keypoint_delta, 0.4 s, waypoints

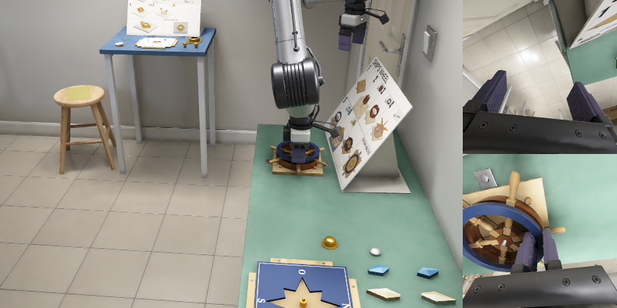R 196 715 1268, 0 100 -1, -10 -1 -99, 13. L 412 491 1670, 0 100 -1, -62 -1 -79, 94. Base. Camera 770, 0 49 87, 100 0 0

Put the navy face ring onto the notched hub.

R501506497497500489499500515 L500499500 B500500500
